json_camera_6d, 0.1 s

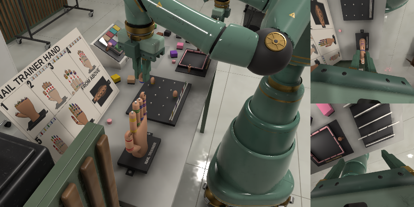R 306 -365 1294, -1 75 67, 49 -58 65, 110. L -35 -76 698, 0 74 67, 83 38 -42, 15. Base. Camera 693, 1 -75 -67
{"right": {"position": [0.306, -0.365, 1.294], "rotation": [-0.872, -0.330, 0.361, 0.489, -0.577, 0.654], "gripper": 0.110}, "left": {"position": [-0.035, -0.076, 0.698], "rotation": [0.563, -0.555, 0.612, 0.826, 0.378, -0.418], "gripper": 0.015}, "base": [0.000, 0.000, 0.000]}

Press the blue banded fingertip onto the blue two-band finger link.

{"right": {"position": [0.307, -0.365, 1.294], "rotation": [-0.872, -0.331, 0.360, 0.489, -0.578, 0.654], "gripper": 0.110}, "left": {"position": [-0.041, -0.062, 0.681], "rotation": [0.395, -0.612, 0.685, 0.919, 0.263, -0.295], "gripper": 0.000}, "base": [0.000, 0.000, 0.000]}
